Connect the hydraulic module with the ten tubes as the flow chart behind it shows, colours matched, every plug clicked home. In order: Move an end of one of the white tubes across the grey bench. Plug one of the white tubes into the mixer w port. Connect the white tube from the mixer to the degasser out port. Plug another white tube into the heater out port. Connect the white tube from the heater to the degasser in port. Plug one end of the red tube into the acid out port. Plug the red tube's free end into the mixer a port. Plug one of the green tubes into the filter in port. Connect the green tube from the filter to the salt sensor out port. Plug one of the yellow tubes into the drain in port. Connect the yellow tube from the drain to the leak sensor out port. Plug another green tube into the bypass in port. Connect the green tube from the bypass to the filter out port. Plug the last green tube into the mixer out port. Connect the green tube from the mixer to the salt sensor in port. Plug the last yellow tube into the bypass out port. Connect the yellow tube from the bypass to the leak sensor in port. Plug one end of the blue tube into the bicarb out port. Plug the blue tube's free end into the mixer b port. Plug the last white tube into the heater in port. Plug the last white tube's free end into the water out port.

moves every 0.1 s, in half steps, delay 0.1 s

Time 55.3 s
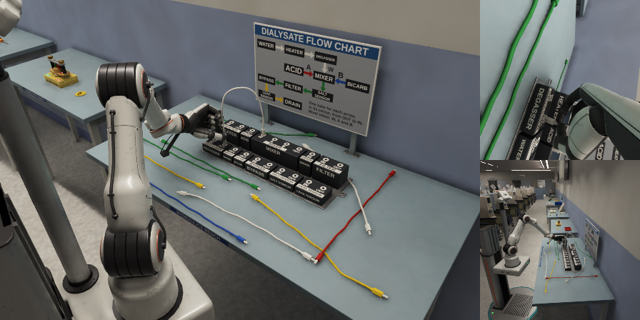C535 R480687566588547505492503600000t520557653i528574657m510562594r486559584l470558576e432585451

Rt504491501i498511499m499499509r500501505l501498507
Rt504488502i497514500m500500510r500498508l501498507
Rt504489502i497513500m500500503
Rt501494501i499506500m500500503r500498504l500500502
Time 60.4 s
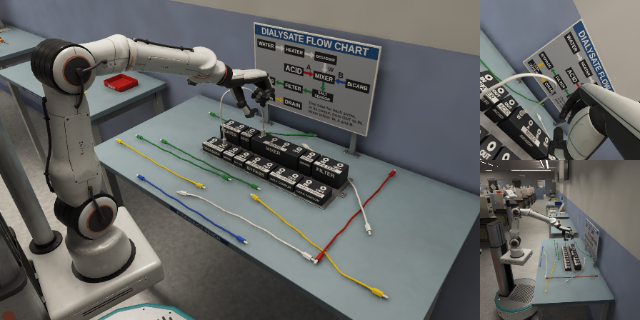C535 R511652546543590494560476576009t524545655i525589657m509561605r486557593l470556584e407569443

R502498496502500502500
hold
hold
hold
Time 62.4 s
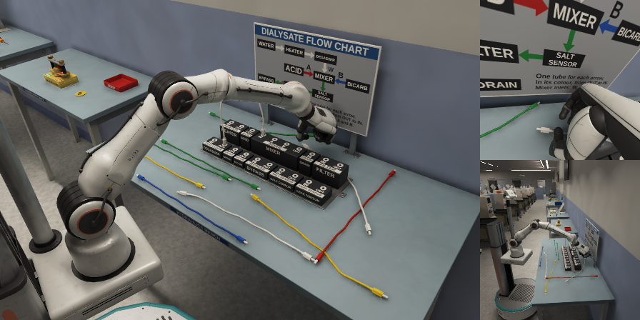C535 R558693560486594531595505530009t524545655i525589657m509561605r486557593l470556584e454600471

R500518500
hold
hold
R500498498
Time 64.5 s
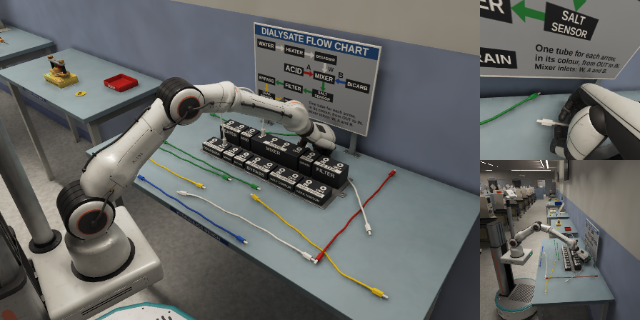C535 R559707560488594532596503529001t524550654i526583656m509561605r486557593l470556584e457605473

Rt500503501i500496501
Rt500503501i500496501
Rt500503501i500496501
Rt500504500i501495500
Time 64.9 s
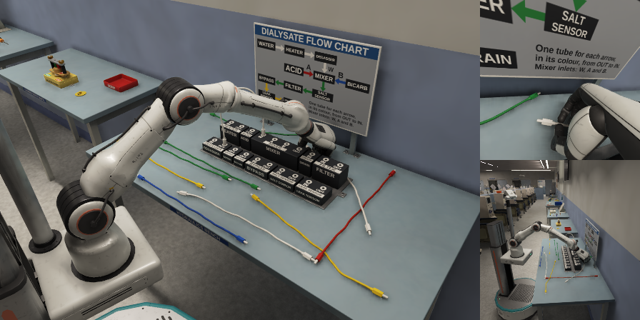C535 R559707560488594532596503529000t525553655i526579657m509561605r486557593l470556584e457605473

R496498498i501495500
R496488498t499504499i500494499
R498472500t500504498i501495498
R498458500t501511494i502489493m500500496r500500497l501500497
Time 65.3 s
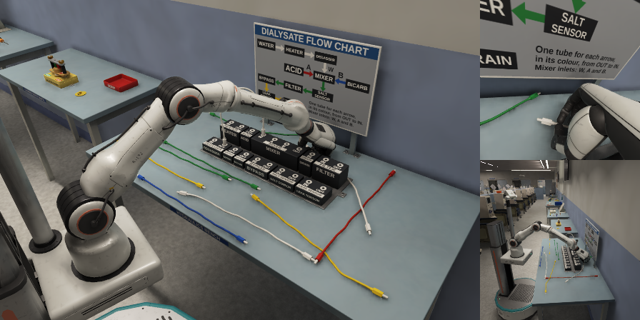C535 R558705560487594532596503529000t525554656i526576658m509561605r486557593l470556584e457605473

R498454498t501513493i503488492m500500495r500500496
R498458498t500509495i501491495r500500496l501501496
R500472500m500500495r500500496l501501496
Rm500500496r500500496
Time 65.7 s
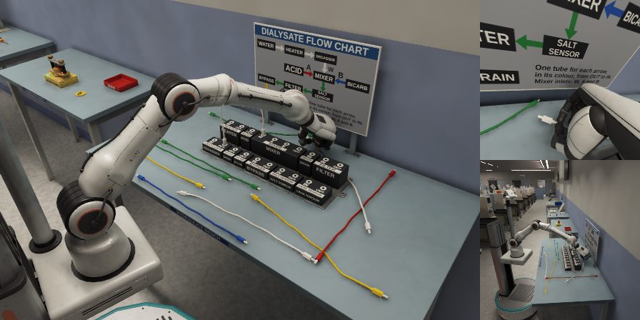C535 R558696560487594532596503529000t526556655i527575657m509561600r486557589l470556580e455602472

Rm500500496r500501496l500501497
R500498498m500500496r500501496l500501497
Rm500500496r499501496l500501497
Rm500500496r499501496l500501497
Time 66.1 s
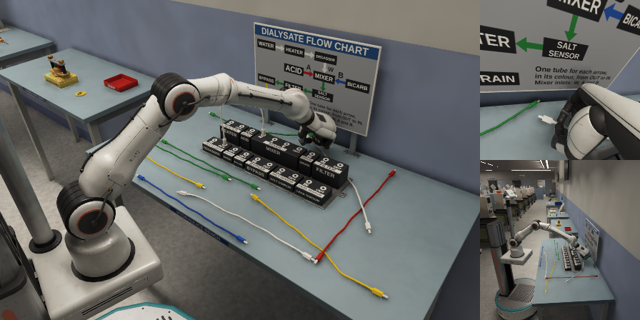C535 R558696560487594532596503529000t525555655i526575657m509562595r486558584l470558576e455602472

Rm500501496l500501497
Rr500502497
Rm500502498l500501498
Rr500502499
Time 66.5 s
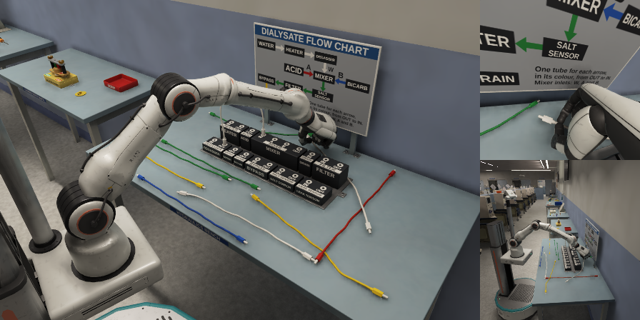C535 R558696560487594532596503529000t525555655i526575657m509563590r486559580l469559573e455602472

Rm500501499r499502499
hold
R498494496
R500480492498500500500
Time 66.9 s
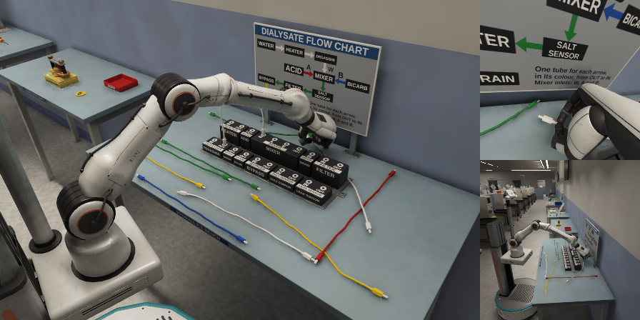C535 R558696560487594532596503529000t525555655i526575657m509564589r485561579l469560572e455602472

R500462484496502502500
R501438474494502502500t500510495i502490495
R497422464492500502500
R495410456490500502500t500512494i502489494
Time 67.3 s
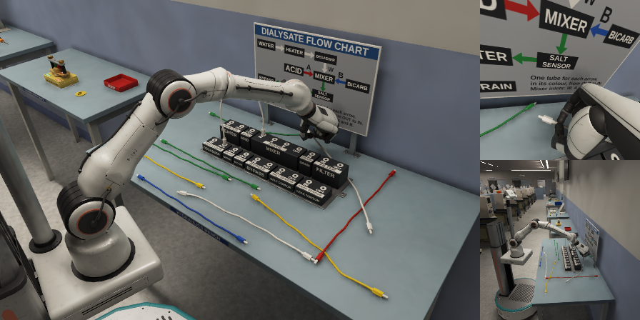C535 R558687556487595529596505528000t525555655i526575657m509564589r485561579l469560572e453599470

R495404450488502502500t501514493i503487493
R497398448488502502500t501515492i503485491
R501398446490500502500t501517491i502484490
R505400446490500500500t500519490i500483489
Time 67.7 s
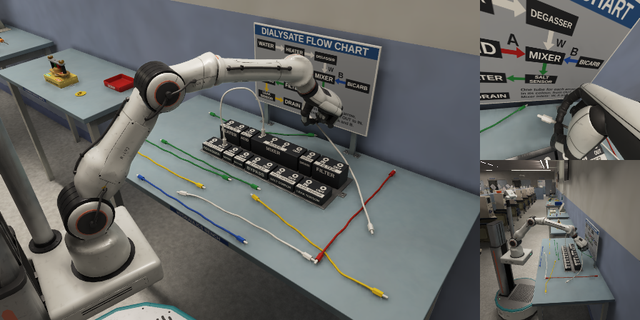C535 R558666545487597522596507526000t527556655i530574657m509564589r485561579l469560572e448591465

R505402446490502500500
R505400446488502498500
R505404446488502498500
R501414452490502498500i504482489
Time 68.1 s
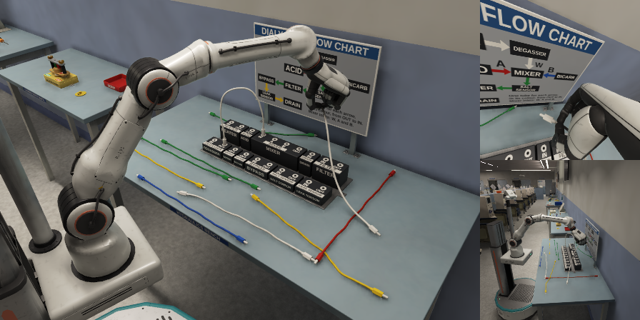C535 R559645533489598516597507524000t525557655i527574657m509564589r485561579l469560572e446588460

R497424460492502498500
R495430464492502498500
R493434464492502498500
R489438466492502498500
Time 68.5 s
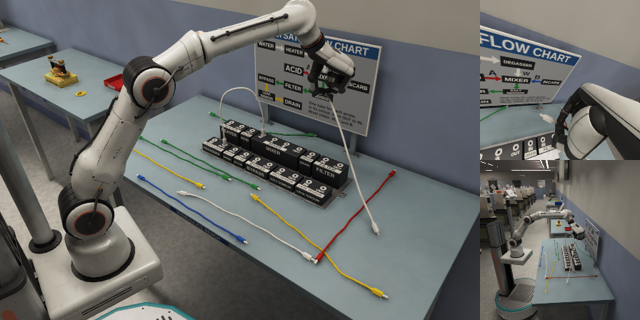C535 R559629524491599511598506521000t525557655i527574657m509564589r485561579l469560572e444586458

R487436466494502498500
R483436468494502498500
R477436467492502500500
R463430465490504500500
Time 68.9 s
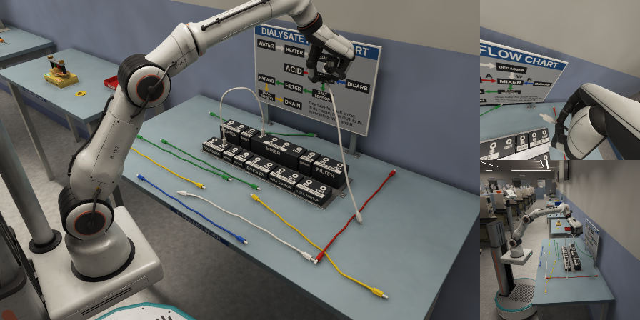C535 R556616517493600507598505519000t525557655i527574657m509564589r485561579l469560572e442584456

R451422463488504498500
R437420466488504498500
R425422470488504500500
R415432478488504502500
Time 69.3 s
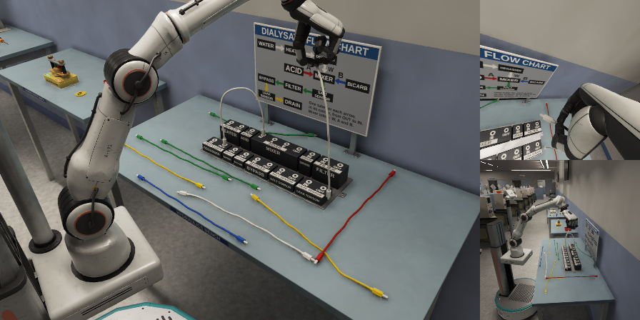C535 R545600509495600500599505515000t525557655i527574657m509564589r485561579l469560572e436580454

R406442486488506504500
R396458493490506504500
R392470499490504504500
R388484505490502504500
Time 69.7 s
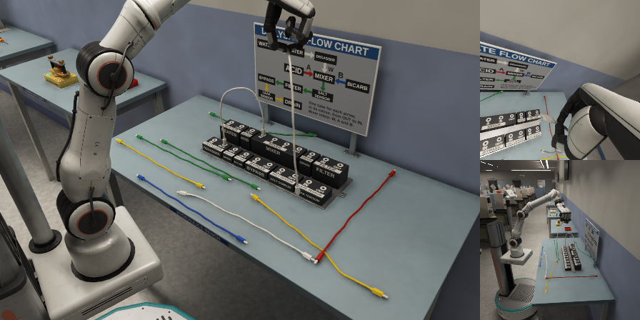C535 R525589506495600494599506510000t525557655i527574657m509564589r485561579l469560572e424574451

R388500509490502506500
R390516513492500506500
R392530517492500504500
R397544519488498504500
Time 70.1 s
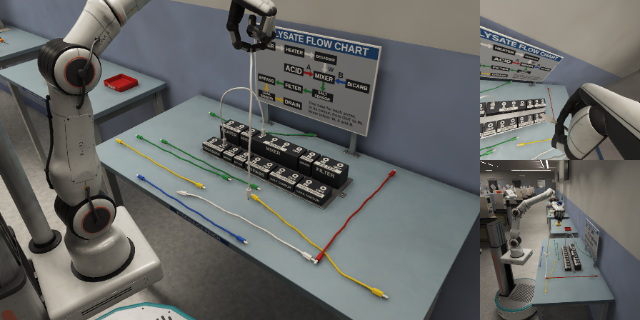C535 R501590508493599488599508508000t525557655i527574657m509564589r485561579l469560572e409569444

R405556524486496502500
R415568532484494500500
R423576542480492497500
R439580556476490493500
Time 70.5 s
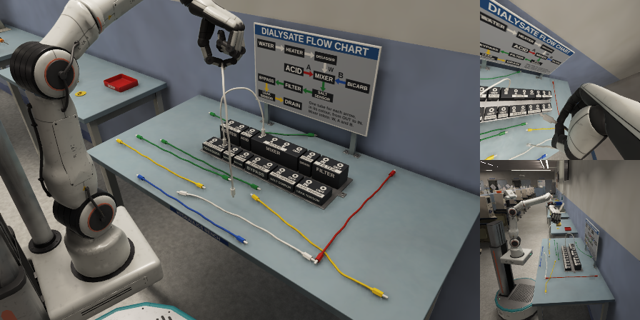C535 R482602514495597478599507510000t525557655i527574657m509564589r485561579l469560572e400568437

R454582571474488489500
R468578583472484487500
R480570588472482487500
R488566594474482485500
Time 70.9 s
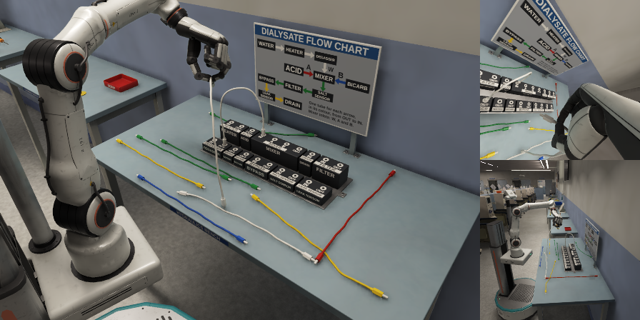C535 R473619529508591458598501519000t525557655i527574657m509564589r485561579l469560572e402569446

R492564596474482483500
R496564594476482483500
R502564594476482483500
R508564592476482483500
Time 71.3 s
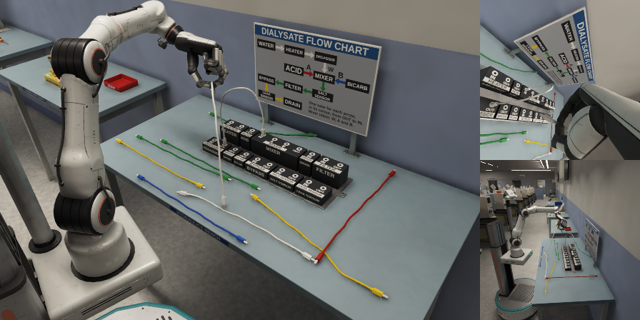C535 R473632549525579443594494532000t525557655i527574657m509564589r485561579l469560572e405575468

R514568590474482483500
R522570585474482485500
R528568573476484487500
R521542543486490492500
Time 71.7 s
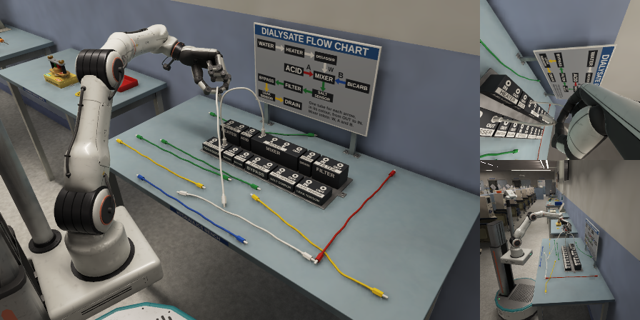C535 R477646569540562433589491545000t525557655i527574657m509564589r485561579l469560572e406589490

R508512510496494496500
hold
Rt502517491i504484490
R502498498t501512493i502488493m500501499r500501499
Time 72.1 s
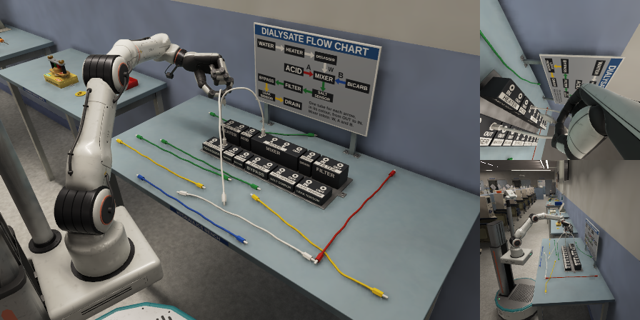C535 R479650572545558431587491549000t525557655i527574657m509564589r485561579l469560572e407595496

Rt501509496i502492496l500500499
hold
R502496496l501500500
Rt500509495i501491495m500499501
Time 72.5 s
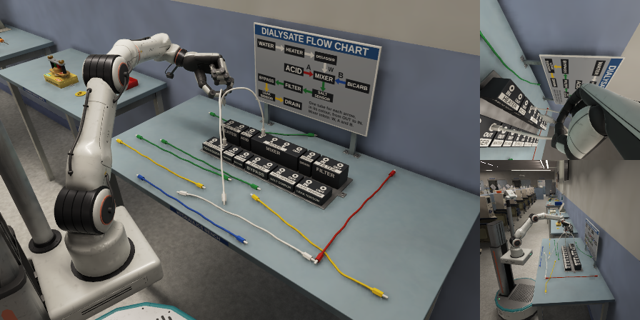C535 R479650572545558432587491549000t526556655i527574657m509565588r486562579l468560571e407595496

hold
hold
R521532523488496496500
R547564545474492491500
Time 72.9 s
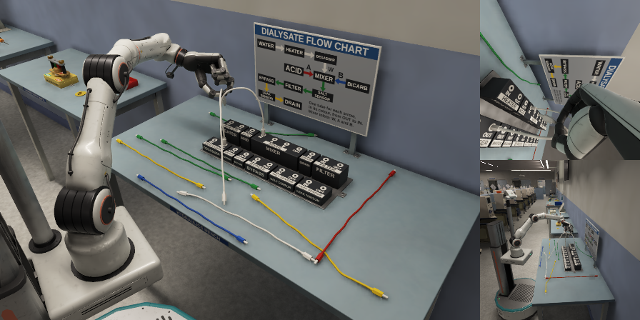C535 R480650573545557432586491549000t525556655i526574657m509564589r486562579l469560571e407595496

R557582545468492491500t501511494i502489494
R555568529474492491500t501513493i503488493
R544554515482494494500t501515492i503486492
R528540507488496496500t501517491i502484490
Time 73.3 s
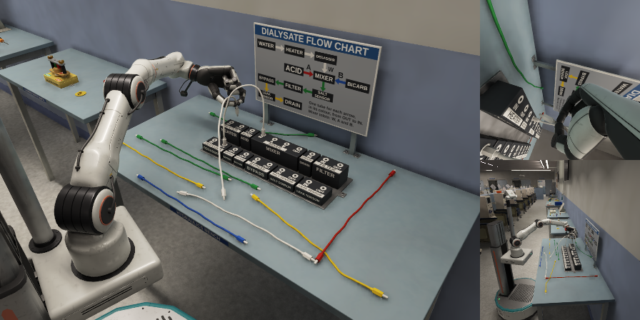C535 R492665581551540424584497555000t527556655i529574657m509564589r486562579l469560571e412614510

R516526502t500515492i500485491
R506514498t500511494i501489493m500501499
R502502498t501510495i501490494
R500500498500498500500t501509496i502491495
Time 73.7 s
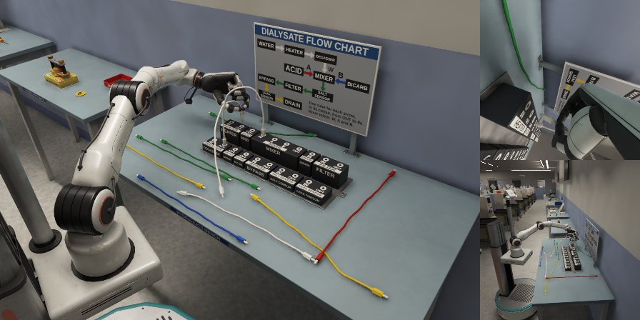C535 R495670582553536423583498556000t525557655i526574657m509564588r486562579l469560571e413621513

hold
Rm500499501
hold
hold
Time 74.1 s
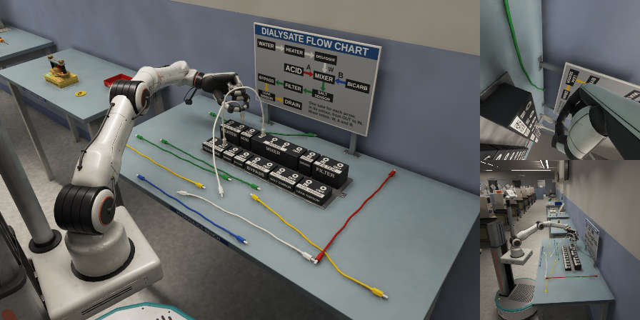C535 R495670582553536423583498556000t525557655i527574657m509564588r486562579l469560571e413621512

R498498496
hold
R498496496
hold
hold
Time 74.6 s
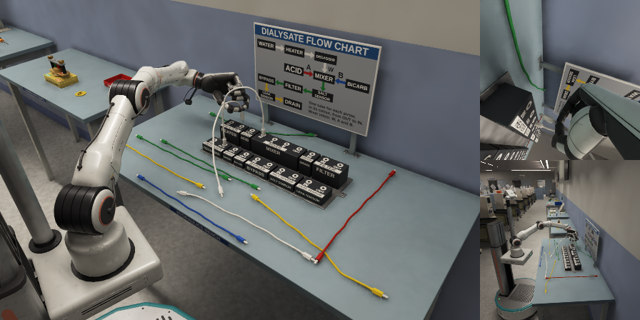C535 R495670582553536423583498556000t525557655i527574657m509564589r486562579l469560571e413620512

hold
R500502496498500506500
R500504496496500512500
R502506496496500514500
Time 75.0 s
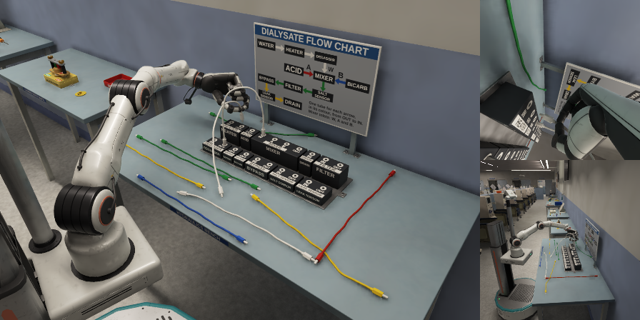C535 R495670582552536423583501556000t525557655i527574657m509564589r486562579l469560571e413620512

R502506496496500512500
R500510496496500508500
R498514496
R498516496
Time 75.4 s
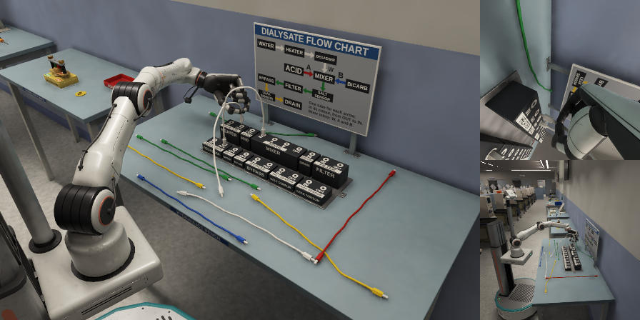C535 R495673582549537421582509556000t525557655i527574657m509564589r486562579l469560571e415622513

R500512496
R500506498502500500500
hold
Rt501511494i502489493
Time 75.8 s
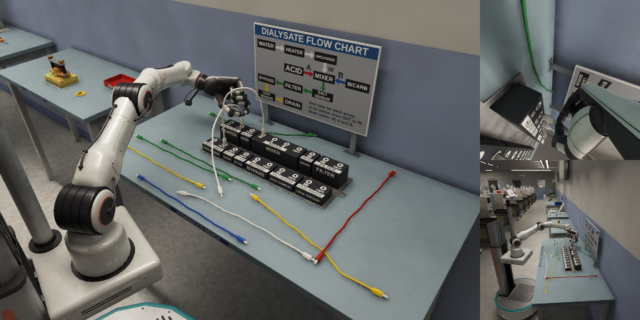C535 R495675582550538422582509556000t525557655i527574657m509564589r486562579l469560571e415623513

Rt501513493i502487492
Rt502515492i503485491
R498506496t502517490i503483489
R498512496t503519489i504482488
